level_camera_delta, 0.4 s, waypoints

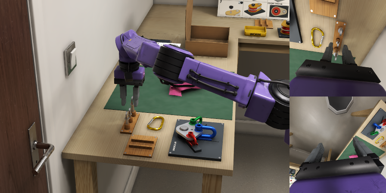R 513 488 1451, 0 100 0, -89 0 -47, 94. L -51 752 1465, 0 100 0, -98 0 19, 32. Camera 839, 0 45 89, 100 0 0

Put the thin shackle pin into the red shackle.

R500500500 L499531500
